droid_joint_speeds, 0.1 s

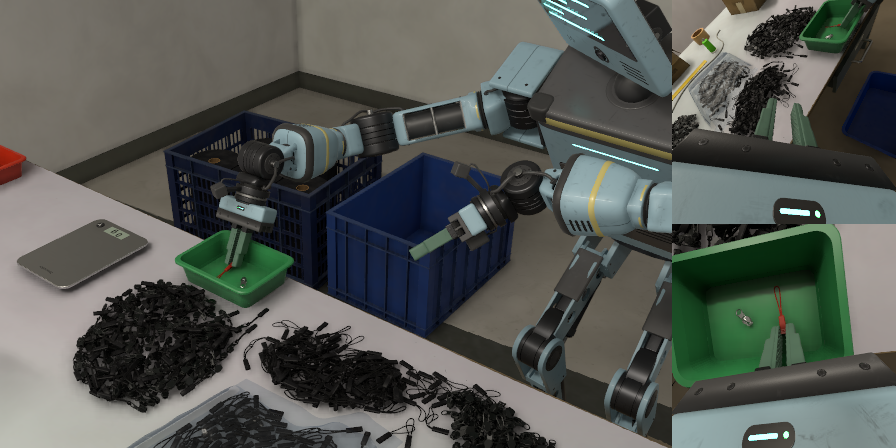R joints 96 53 -44 59 -110 70 -12, 693 -527 21, 49 7 -87, 16 -99 1, 8. L joints 137 8 -101 97 43 -49 -140, 597 -142 157, 66 -54 -52, -75 -45 -49, 21. Torso joints 278. Camera 1502 514 865, -63 -59 -51, -68 73 -1

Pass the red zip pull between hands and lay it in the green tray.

[-0.01, 0.01, 0.00, 0.01, 0.00, -0.01, 0.01, 0.79, 0.00, 0.00, 0.00, 0.00, 0.00, 0.00, 0.00, 0.81, 0.000]
